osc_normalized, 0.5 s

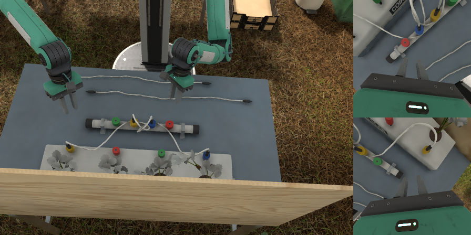R 741 -245 184, 35 7 -93, 70 -68 21, 25. L 645 119 137, 32 -10 -94, -76 -62 -19, 25. Base. Camera 1253 78 1122, -47 5 -88, -3 100 7

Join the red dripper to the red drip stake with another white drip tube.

[-0.338, 0.055, -0.038, -0.406, 0.258, 0.255, 0.54, -0.164, 0.564, 0.011, 0.415, 0.238, -0.232, 0.54, 0.000, 0.000, 0.000]
